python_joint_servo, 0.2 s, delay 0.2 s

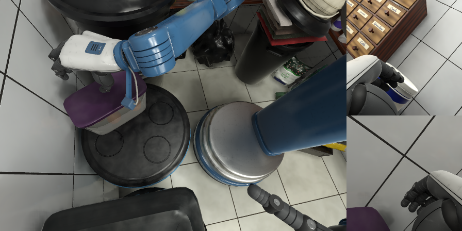R joints 24 22 -44 108 156 84 -114, 771 -164 857, 39 -17 -91, 84 -35 42, 86, tips 21 13 177, 30 120 179, 5 121 178, -17 121 173, -39 124 155. L joints -45 -4 9 143 50 -4 30, 466 268 1021, 86 -51 -7, -51 -82 -25, 136, tips 21 15 175, 30 -148 177, 6 -149 178, -18 -150 173, -40 -147 146. Torso joints 418. Camera 583 143 1298, -12 -33 -93, -98 17 7
right.servo_j([0.422, 0.386, -0.765, 1.879, 2.722, 1.465, -1.997])
right.gripper.move(0.086)
right.move_thumb(0.021, 0.013, 0.177)
right.move_index(0.030, 0.120, 0.179)
right.move_middle(0.005, 0.121, 0.178)
right.move_ring(-0.017, 0.121, 0.173)
right.move_little(-0.039, 0.124, 0.155)
left.servo_j([-0.788, -0.062, 0.155, 2.503, 0.877, -0.070, 0.518])
left.gripper.move(0.136)
left.move_thumb(0.021, 0.015, 0.175)
left.move_index(0.030, -0.148, 0.177)
left.move_middle(0.006, -0.149, 0.178)
left.move_ring(-0.018, -0.150, 0.173)
left.move_little(-0.040, -0.147, 0.146)
torso.move(0.418)

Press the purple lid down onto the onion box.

right.servo_j([0.402, 0.380, -0.775, 1.820, 2.690, 1.416, -1.952])
left.servo_j([-0.786, -0.062, 0.155, 2.502, 0.877, -0.072, 0.518])
